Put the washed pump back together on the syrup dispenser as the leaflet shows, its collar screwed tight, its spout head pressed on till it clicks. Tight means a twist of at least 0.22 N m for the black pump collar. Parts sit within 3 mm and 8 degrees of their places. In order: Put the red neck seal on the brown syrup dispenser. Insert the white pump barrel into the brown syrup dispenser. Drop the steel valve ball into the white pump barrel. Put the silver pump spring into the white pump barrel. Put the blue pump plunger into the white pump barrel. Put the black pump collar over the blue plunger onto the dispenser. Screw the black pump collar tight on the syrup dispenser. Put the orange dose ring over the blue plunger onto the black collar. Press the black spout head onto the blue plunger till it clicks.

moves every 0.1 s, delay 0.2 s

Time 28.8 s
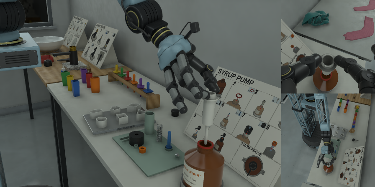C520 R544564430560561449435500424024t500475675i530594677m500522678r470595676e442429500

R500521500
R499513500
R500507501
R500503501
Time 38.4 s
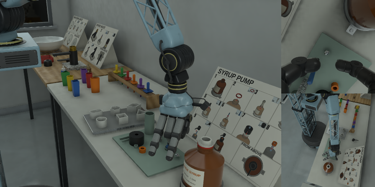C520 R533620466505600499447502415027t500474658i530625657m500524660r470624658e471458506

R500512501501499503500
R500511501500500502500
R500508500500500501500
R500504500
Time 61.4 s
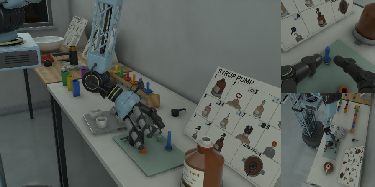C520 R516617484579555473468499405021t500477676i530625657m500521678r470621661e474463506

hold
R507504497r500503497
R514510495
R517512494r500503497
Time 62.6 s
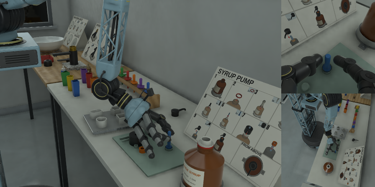C520 R524622481579555473469499405021t500477676i530625656m500521678r470619662e477469505

Rt500505500m500495500
Rm500495500
Rt500505500m500495500
Rt500504500m500495500
Rt500504500m500494500
R500495500t500502499i500499501m500495498r500505495
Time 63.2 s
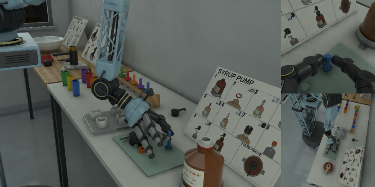C520 R524622481579555473469499405010t500482676i530625656m500515678r470619662e477469505

R500487500t500506497i500496503m500489495r500503498
R502476496500501500500t500510495i500493506m500484491r500499501
R504464490500503501500t500511495i500492506m500484492r500495504
R508457480500506501500t500512496i500492506m500483493r500491506e473457507
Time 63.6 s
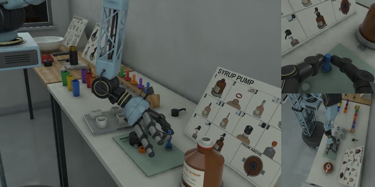C520 R524619481579555473468499405007t500483676i530622658m500513678r470620661e474463505

R512455470500508501500t500511496i500492506r500492506e471457506
R515457462500509500500i500492505r500493505e472462504
R517459458500510500500i500492505r500492505
R518462455500511500500i500492505r500495503
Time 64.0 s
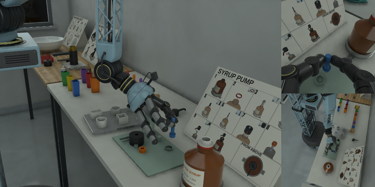C520 R528602471576556466460499408006t500483675i530613666m500513678r470611668e463446507

R519464454500512500500i500493504
R519467453500512500500i500493504r500497502
R519469452499511500500i500493504r500496502
R518474455499509500500
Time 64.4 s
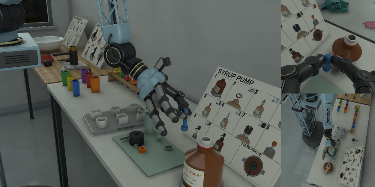C520 R536585450569556454444500417006t500483675i530602672m500513678r470605672e455438507

R515482461499507500500i500494503
R512491470499505500500r500497501
R508499480
R504505489r500497501
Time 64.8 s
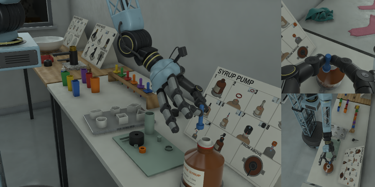C520 R542577434564555447437500423006t500483675i530596675m500513678r470601674e454437506

R501506496r500496502
R500504500
hold
hold
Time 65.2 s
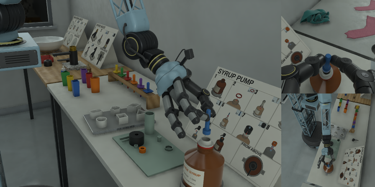C520 R544578430563555446436499423006t500483675i530595676m500513678r470597676e455439504

R499500500500501500500
hold
hold
hold
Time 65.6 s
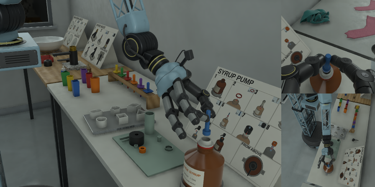C520 R544578430563555446435499424006t500483675i530595676m500513678r470595677e455439505

R500505500499500500500
R501509500498500501500
R501511500
R501508500
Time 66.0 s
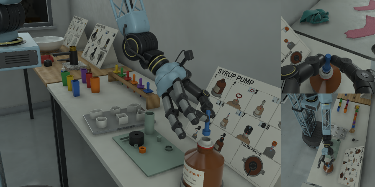C520 R543580430563555445435498424006t500483675i530595676m500513678r470595677e457441505

R500508501
R500509501e507507502
R500509500e507507502
R500506500e505505500
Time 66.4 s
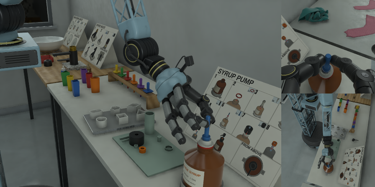C520 R544584430563555444435497424006t500483675i530595676m500513678r470595677e460444505

Re502502499
R500501500
hold
hold
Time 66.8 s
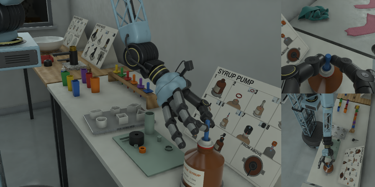C520 R544586430563555444435497424006t500483675i530595676m500513678r470595677e461445505

Rt500508497m500487495
R499499500t500503499m500496498
Rt500499500m500501500
R500499500
Rt500499500
Rt500499500m500500499
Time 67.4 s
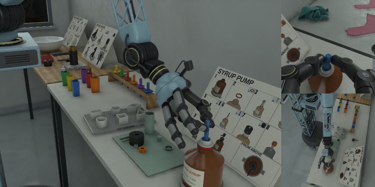C520 R544586430563555444435497424010t500482676i530595676m500515678r470595677e461445505

Rt500497500m500502500
Rt500492500i500510495m500508500r500510495
Ri500517491r500517491
Rt500496500i500517490m500505500r500521487
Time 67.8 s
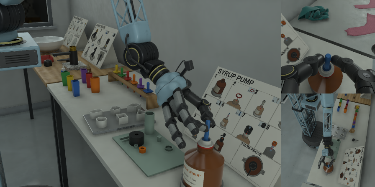C520 R544586430563555444435497424015t500479676i530596675m500518678r470597676e461445505

Ri500516489r500518487
R497496503t500498500i500513491m500503500r500510492
R492490507t500495500i500509493m500506500r500508493
R485484514498497504500t500491500i500506495m500509500
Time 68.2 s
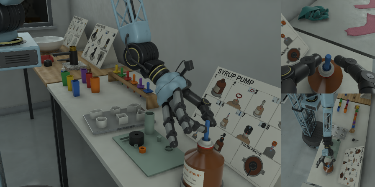C520 R544585430563555444435497424025t500475676i530618662m500523678r470620661e460444505

R478482523495492512500t500489500m500511500
R473487531492486520500t500488500i500503497m500511500
R470496539490480527500t500488500m500511500r500501499
R469504540490475531500t500490500m500509500
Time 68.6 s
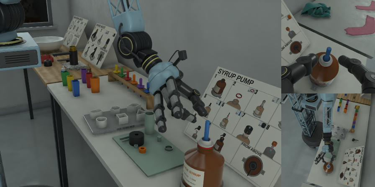C520 R535579439560560447445483418047t500464676i530620661m500534678r470624657e454435514

R472509539490472532500i500503497
R474512535491471531500i500503497
R476515534492469530500i500506494
R478516532494467529500i500507494
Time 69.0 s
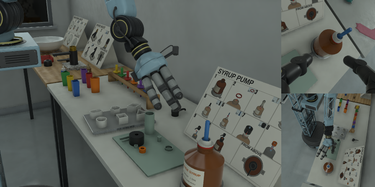C520 R522583457546579459500454411065t500455676i530617663m500543678r470625657e449429527

R479517530496466528500
R479518529497464526500i500504497
R480518530499463524500i500503497
R480519529501464522500
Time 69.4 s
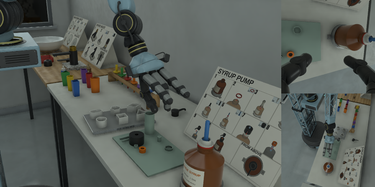C520 R514590469533590471552457426066t500454676i530623658m500543678r470625657e446427525

R482520527502466520500
R483522527503466518500
R482525528505466516500e501512456
R481528527507467514500e505517455
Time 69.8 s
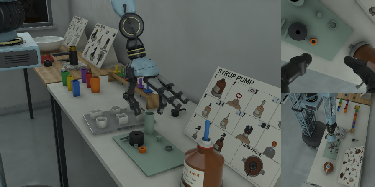C520 R505598481517597484591478463066t500454676i530625657m500543678r470625657e445428511

R484531524507471512500e510522458
R489531519506476509500e512525464
R493527512505483506500e512523472
R496520506504490504500
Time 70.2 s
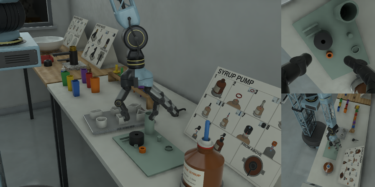C520 R498611491504600496600497503066t500454676i530625657m500543678r470625657e449436497

R498513503503495502500
R500509501
R500505500
hold
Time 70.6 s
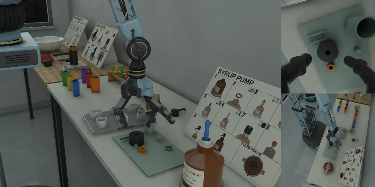C520 R497617493500600500599500513066t500454676i530625657m500543678r470625657e452441491

hold
hold
R500509500
R500519500
R500524499
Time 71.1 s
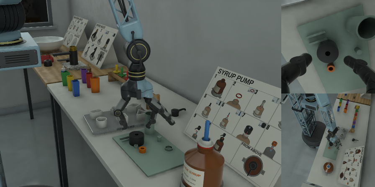C520 R497618493500600500599500513066t500454676i530625657m500543678r470625657e453442491

R500521499
R499515500
R500509500
R500504500
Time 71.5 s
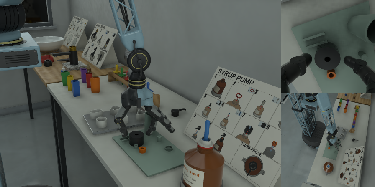C520 R497627492500600500599500513066t500454676i530625657m500543678r470625657e459449491

R500501500
hold
hold
Rt500504500m500496500
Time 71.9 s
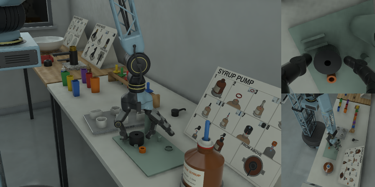C520 R497629492500600500599500513066t500454676i530625657m500543678r470625657e460450492

Rt500507500m500493500
Rt500510500m500490500
Rt500511500m500489500
Rt500504499i500499501m500494498r500499501
Rt500508498i500493506m500486496r500495505
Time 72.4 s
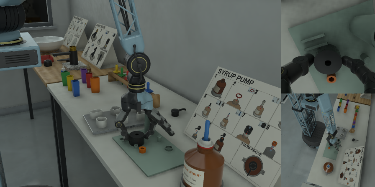C520 R497629492500600500599500513051t500462676i530625657m500536679r470625657e460450492

Rt500513496m500478493r500493506
Rt500514496i500492506m500478494r500493506
R500495500t500515496i500492506m500477494r500492506
R500486499500498500500i500492506r500492506
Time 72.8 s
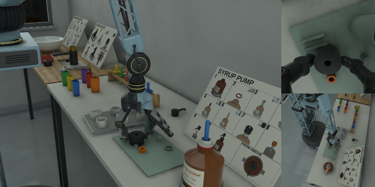C520 R497629492500600500599500513049t500463676i530618662m500535678r470618662e460450492

R503475495500492500500i500492505r500492506
R508466488500484500500i500492505r500492505
R515461481500476500500i500492505r500492505
R519461475500469501500i500492505r500494504
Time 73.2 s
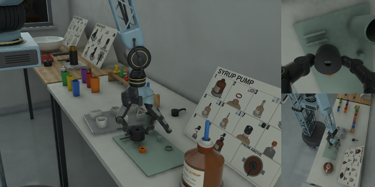C520 R499619490501600500597500525048t500463675i530608669m500535678r470609669e453444488

R521462472500465501500i500492505r500493504
R522465470500463500500i500494503r500496502
R523467470501462500500
R523470471501461500500r500498501e476509464
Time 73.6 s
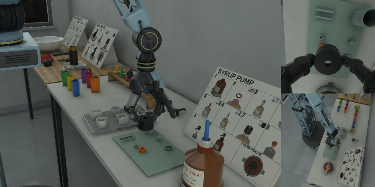C520 R508602478500600499569500572048t500463675i530598675m500535678r470600674e440440475

R523472471500461500500i500497501r500497501e480511467
R522474471500461500500
R522474471500461500500
R522475471500461500500r500497501e488518472
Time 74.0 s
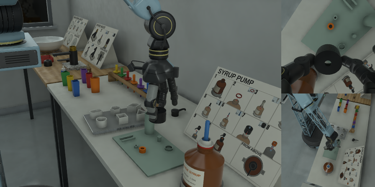C520 R516591467500600500526500597048t500463675i530595676m500535678r470598675e431444461

R522476472500461500500e486529462
R523476471500462500500e488533462
R524477469500463500500e493532469
R524477470500463500500e498529477
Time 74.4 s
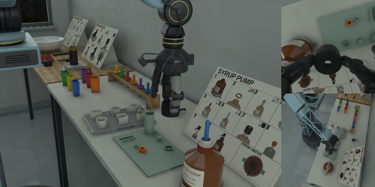C520 R525580455500600500470500595048t500463675i530595676m500535678r470595676e425454447

R525478468500464500500e503528483
R527479465499465500500e509526488
R528483464499468500500
R527489467500474500500
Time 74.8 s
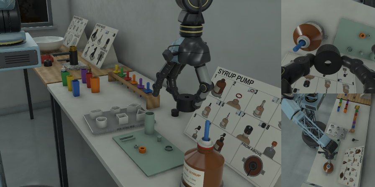C520 R537569439500600500422500562048t500463675i530595676m500535678r470595676e426466439

R522498473500480499500
R515508484499487499500
R507512493499493499500
R503511499499497500500
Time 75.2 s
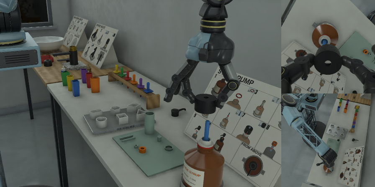C520 R544569429500600501409500541048t500463675i530595676m500535678r470595676e432474437

R501507500
hold
hold
hold
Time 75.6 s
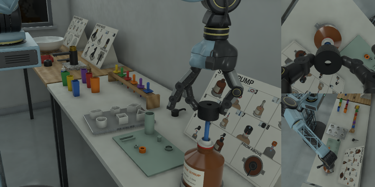C520 R545572429500600500408500538048t500463675i530595676m500535678r470595676e433476437

hold
R500506499
R499513498
R499520499501500500500e500513494
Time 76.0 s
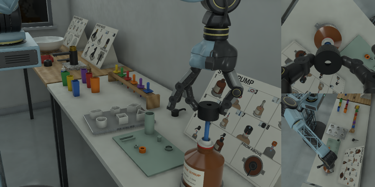C520 R545573428500600500408500538048t500463675i530595676m500535678r470595676e433477437

R500523500
R500521500
R500516501
R500515501
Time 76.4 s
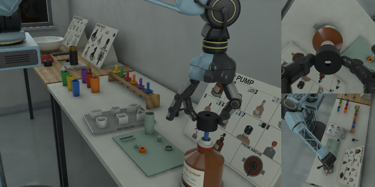C520 R545581428500600501408499538048t500463675i530595676m500535678r470595676e434482435

R499516500
R500517499
R500516500
R500514501
